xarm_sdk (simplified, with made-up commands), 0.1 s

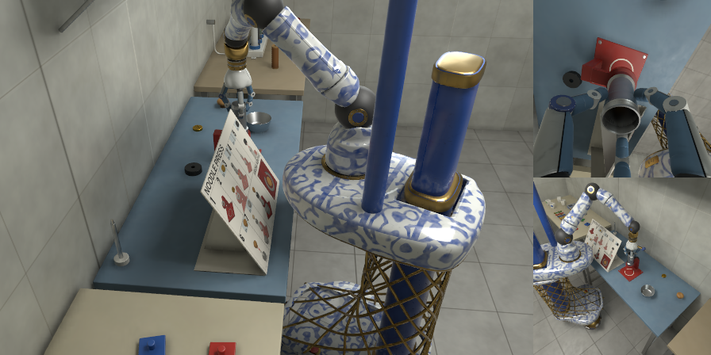R 503 -110 200, 0 0 -100, -98 -21 0, 46, tips 0 -31 147, 24 14 147, -30 17 146. Base. Camera -318 1059 928, 43 -70 -58, -85 -52 -1
arm.set_servo_cartesian([503.0, -109.8, 199.8, 179.8, 0.0, -77.6])
arm.set_gripper_position(277)
arm.move_thumb(0.0, -31.5, 146.5)
arm.move_index(24.1, 13.7, 147.0)
arm.move_middle(-29.7, 17.0, 146.4)
base.move(0.0, 0.0, 0.0)

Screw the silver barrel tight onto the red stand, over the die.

arm.set_servo_cartesian([503.1, -109.6, 199.7, 179.8, 0.0, -77.6])
arm.set_gripper_position(159)
arm.move_thumb(0.0, -8.1, 136.4)
arm.move_index(-1.7, -1.5, 131.0)
arm.move_middle(-1.8, 1.3, 132.8)
base.move(0.2, -0.1, 0.0)
